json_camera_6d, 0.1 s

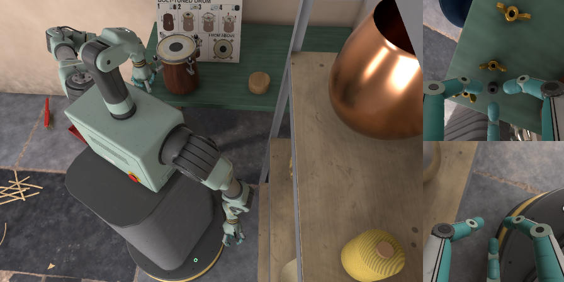R 107 497 1461, 6 83 55, -93 -15 32, 36, tips 0 -26 146, 22 13 147, -22 13 147. L -314 -267 1434, 4 53 85, 61 -69 40, 34, tips 0 25 132, 22 -12 132, -21 -12 132. Base. Camera 1839, -4 -53 -85
{"right": {"position": [0.107, 0.497, 1.461], "rotation": [-0.354, 0.530, -0.771, -0.934, -0.152, 0.325], "gripper": 0.036, "thumb": [0.000, -0.026, 0.146], "index": [0.022, 0.013, 0.147], "middle": [-0.022, 0.013, 0.147]}, "left": {"position": [-0.314, -0.267, 1.434], "rotation": [-0.794, -0.499, 0.348, 0.607, -0.688, 0.398], "gripper": 0.034, "thumb": [0.000, 0.025, 0.132], "index": [0.022, -0.012, 0.132], "middle": [-0.021, -0.012, 0.132]}, "base": [0.000, 0.000, 0.000]}

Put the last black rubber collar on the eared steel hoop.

{"right": {"position": [0.107, 0.497, 1.461], "rotation": [-0.354, 0.531, -0.770, -0.934, -0.152, 0.325], "gripper": 0.036, "thumb": [0.000, -0.026, 0.147], "index": [0.023, 0.013, 0.147], "middle": [-0.022, 0.013, 0.147]}, "left": {"position": [-0.314, -0.262, 1.438], "rotation": [-0.755, -0.539, 0.373, 0.654, -0.656, 0.376], "gripper": 0.020, "thumb": [0.000, 0.019, 0.132], "index": [0.014, -0.008, 0.132], "middle": [-0.013, -0.008, 0.132]}, "base": [0.000, 0.000, 0.000]}
